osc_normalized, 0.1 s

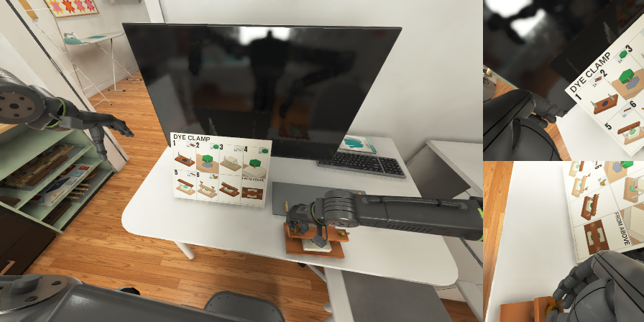R 367 -129 128, -14 -19 -97, 57 79 -23, 11, tips 13 27 104, 18 51 105, 3 51 105, -10 52 102, -23 54 92. L 403 401 382, 0 0 -100, -100 0 0, 81, tips 13 10 103, 18 -89 104, 3 -90 105, -11 -90 102, -24 -88 86. Base. Camera 131 14 663, 69 12 -72, 17 -99 0

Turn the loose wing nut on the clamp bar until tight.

[0.002, -0.018, 0.001, 0.002, 0.001, 0.350, 0.69, 0.000, 0.000, 0.000, 0.000, 0.000, 0.000, 0.000, 0.000, 0.000, 0.000, 0.000, 0.000, 0.000, 0.000, 0.000, 0.000, 0.000, 0.000, 0.000, 0.000, 0.000, -1.00, 0.000, 0.000, 0.000, 0.000, 0.000, 0.000, 0.000, 0.000, 0.000, 0.000, 0.000, 0.000, 0.000, 0.000, 0.000, 0.000, 0.000, 0.000]
